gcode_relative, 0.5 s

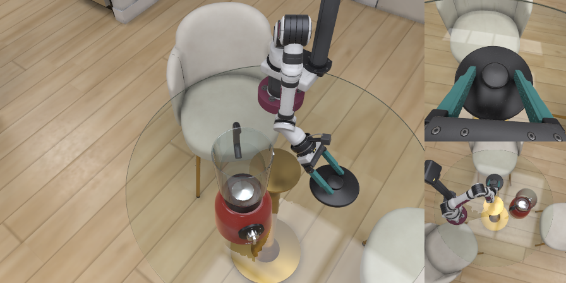R 231 333 41, -7 74 -67, 100 9 0, 68. Camera 864 451 1030, -43 -41 -80, -62 78 -7

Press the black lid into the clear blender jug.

G91 G1 X0.0 Y0.0 Z0.0 A0.0 B0.0 C0.0 S11.4
